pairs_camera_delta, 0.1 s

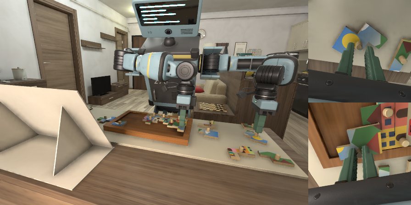R 115 82 603, -4 96 27, 28 -25 93, 11. L 410 102 582, -2 97 26, 33 -23 91, 20. Base. Camera 296, 2 -96 -26

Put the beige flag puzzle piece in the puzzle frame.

R: position x=+0 y=+2 z=+1 rotation rx=+0.0 ry=+0.0 rz=+0.0 grip=-11 | L: position x=-1 y=+3 z=+0 | base forward=+0 left=+0 turn_left=+0.0
